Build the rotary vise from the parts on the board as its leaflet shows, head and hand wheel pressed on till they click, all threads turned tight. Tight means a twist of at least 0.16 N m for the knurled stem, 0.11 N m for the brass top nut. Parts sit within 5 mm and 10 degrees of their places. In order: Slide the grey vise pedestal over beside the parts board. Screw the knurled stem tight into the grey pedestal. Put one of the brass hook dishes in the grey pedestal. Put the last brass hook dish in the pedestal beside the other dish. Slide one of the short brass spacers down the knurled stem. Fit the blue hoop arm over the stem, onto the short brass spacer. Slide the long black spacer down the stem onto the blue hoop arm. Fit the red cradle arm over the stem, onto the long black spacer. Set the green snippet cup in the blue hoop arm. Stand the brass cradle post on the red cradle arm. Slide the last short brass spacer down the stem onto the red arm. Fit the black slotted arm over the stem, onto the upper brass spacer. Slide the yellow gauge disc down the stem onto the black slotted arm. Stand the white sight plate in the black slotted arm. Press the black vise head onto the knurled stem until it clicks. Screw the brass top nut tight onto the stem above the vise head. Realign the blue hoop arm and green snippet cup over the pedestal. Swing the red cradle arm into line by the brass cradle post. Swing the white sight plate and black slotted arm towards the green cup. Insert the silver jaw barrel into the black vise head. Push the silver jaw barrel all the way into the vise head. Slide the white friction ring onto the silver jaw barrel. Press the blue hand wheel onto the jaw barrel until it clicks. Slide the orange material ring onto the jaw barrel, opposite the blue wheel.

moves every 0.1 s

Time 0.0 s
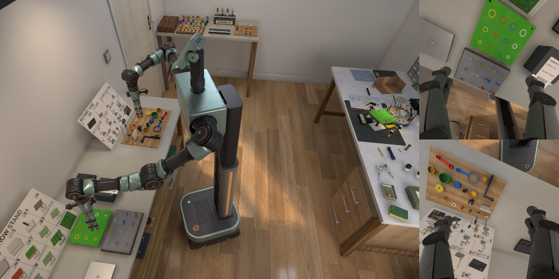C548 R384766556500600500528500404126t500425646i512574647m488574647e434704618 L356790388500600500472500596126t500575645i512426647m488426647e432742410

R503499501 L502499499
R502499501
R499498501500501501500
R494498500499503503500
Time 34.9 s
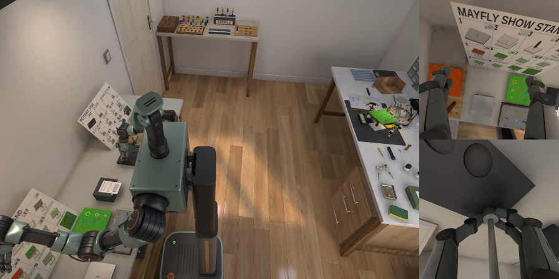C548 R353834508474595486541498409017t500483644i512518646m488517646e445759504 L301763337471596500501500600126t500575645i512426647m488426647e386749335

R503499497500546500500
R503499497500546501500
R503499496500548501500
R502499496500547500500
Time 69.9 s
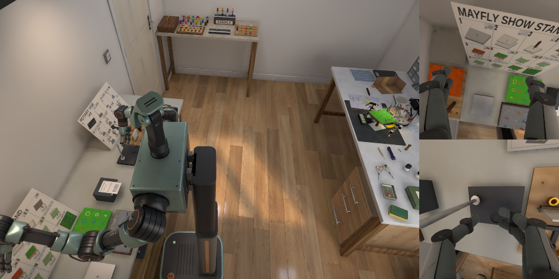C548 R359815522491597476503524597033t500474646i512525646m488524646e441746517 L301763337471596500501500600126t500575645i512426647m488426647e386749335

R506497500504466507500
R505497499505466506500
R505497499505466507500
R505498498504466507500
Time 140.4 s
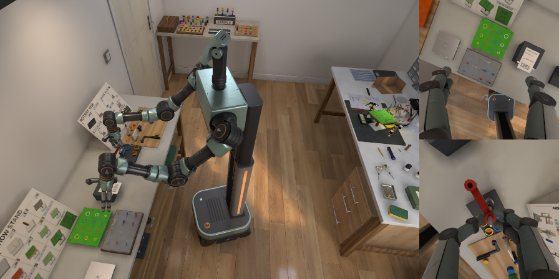C548 R353807507496600497417498556012t500485645i512514647m488513646e433750531 L376763399471596493477500597126t500575645i512426647m488426647e459749419

R502528501t500517493i500483493m500489496
R502521501t500518492i500482492m500488495
R502510501
R502502501
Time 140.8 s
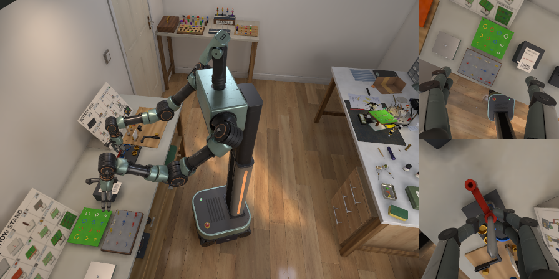C548 R353816507496600497417498556011t500485645i512514647m488512646e433750531 L376763399471596493477500597126t500575645i512426647m488426647e459749419

hold
Rt500516493i500483493m500490497
Rt500513495i500487495m500492498
Rt500504498i500495498m500497499
Rt500499500i500501500m500501500
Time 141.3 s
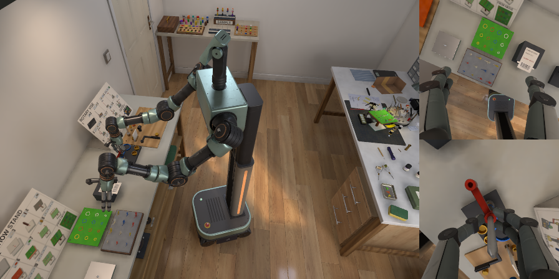C548 R353816507495600497417498556013t500484645i512515647m488513646e433750531 L376763399471596493477500597126t500575645i512426647m488426647e459749419

Rt500498500i500502500m500502500
Rt500497500i500503500m500503500
Rt500496500i500504500m500504500
Rt500488500i500513499m500514500
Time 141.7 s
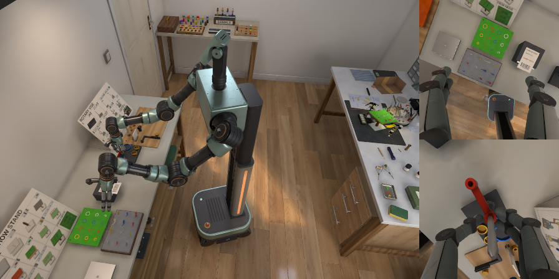C548 R354816508496600497417498556021t500480645i512519647m488517646e433750531 L376763399471596493477500597126t500575645i512426647m488426647e459749419

Rt500481500i500521499m500520500
Ri500516499
Ri500509500m500511500
hold
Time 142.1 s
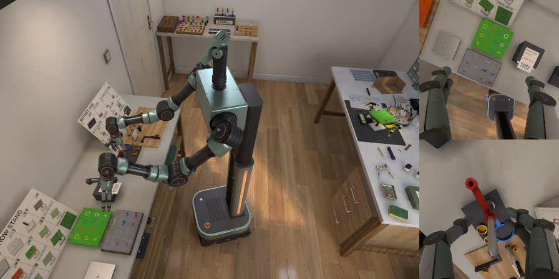C548 R354816508496600496417498556056t500463645i512536646m488535646e433750531 L376763399471596493477500597126t500575645i512426647m488426647e459749419

hold
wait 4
R502497501
R502490501
R502483503
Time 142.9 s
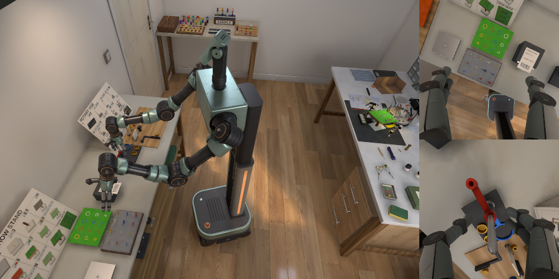C548 R354815508496600496417498556057t500462645i512537647m488536646e433750531 L376763399471596493477500597126t500575645i512426647m488426647e459749419

R506482515500503500500
R512485531500506500500
R517494545500508500500
R519501553500509499500
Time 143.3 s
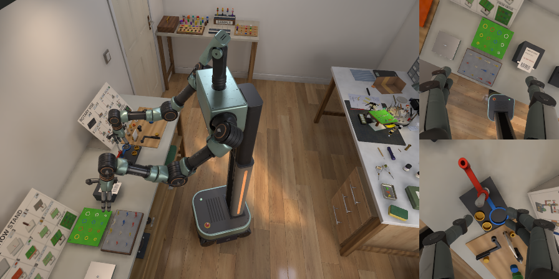C548 R358809519495600497421498562057t500462645i512537647m488536646e439757539 L376763399471596493477500597126t500575645i512426647m488426647e459749419

R520505558501511499500
R519506557501512499500
R519508555501512499500
R520508555501512499500
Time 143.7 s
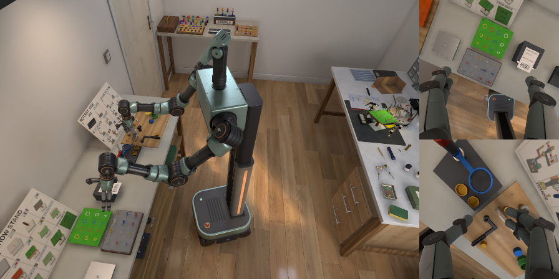C548 R366812544496600499433498574057t500462645i512537647m488536646e447764557 L376763399471596493477500597126t500575645i512426647m488426647e459749419

R520509556501513499500
R520509557500513499500
R519509556500513499500
R520510556501513499500
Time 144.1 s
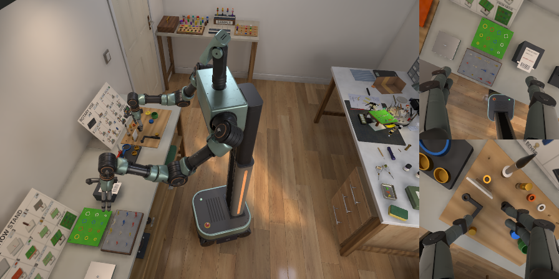C548 R375817569497600500449498586057t500462645i512537647m488536646e456763578 L376763399471596493477500597126t500575645i512426647m488426647e459749419

R519510555501512500500
R520510556500512500500
R520510555500512499500
R519510554501511499500
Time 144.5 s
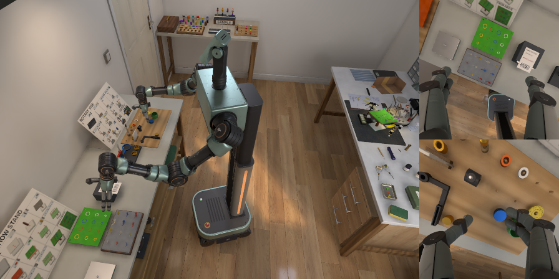C548 R383821593498600501466498594057t500462645i512537647m488536646e464756596 L376763399471596493477500597126t500575645i512426647m488426647e459749419

R517509550501509500500
R515507542500507500500
R512505531500506500500
R509503521500504500500
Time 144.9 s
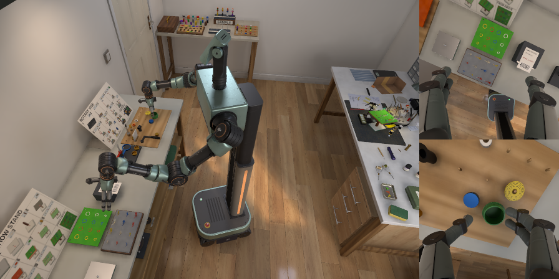C548 R389825612499600502477498597057t500462645i512537647m488536646e468749605 L376763400471596493477500597126t500575645i512426647m488426647e459749419

R505501510
R503499503501501500500
hold
hold
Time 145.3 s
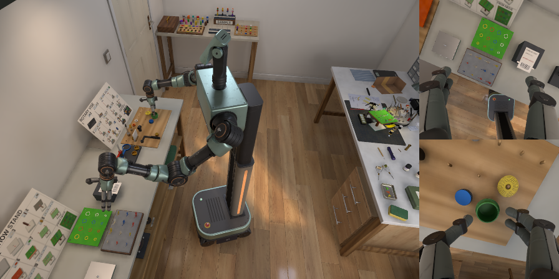C548 R390826614499600502479498598057t500462645i512537647m488536646e468748606 L376763399471596493477500597126t500575645i512426647m488426647e459749419

R501498499
hold
R501498498
hold
R501498498
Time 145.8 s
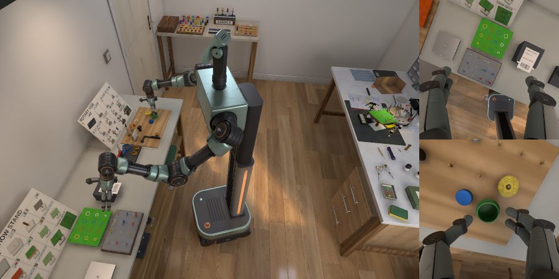C548 R390826614499600502479498598057t500462645i512537647m488536646e468748606 L376763400471596493477500597126t500575645i512426647m488426647e459749419

hold
hold
hold
R503506498
R503514498500500499500
